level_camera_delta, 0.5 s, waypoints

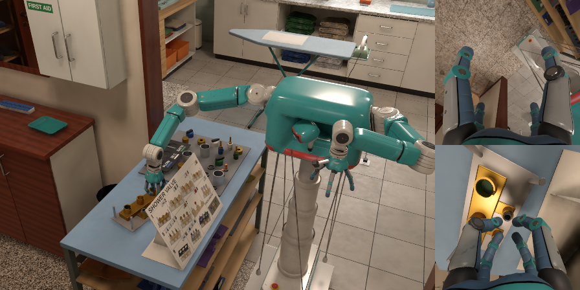R -253 1249 1489, -1 100 0, 52 1 -85, 26, tips 0 -20 123, 19 0 123, 0 20 123, -19 0 123. L 439 958 1212, 0 100 0, -92 0 40, 126, tips 0 73 123, 73 0 123, 0 -73 123, -73 0 123. Base. Camera 1348, 1 55 83, 100 -2 0

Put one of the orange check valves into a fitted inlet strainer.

R501499503500500500499t500501500i500500500m500500500 L502499503500500500500 B403500500
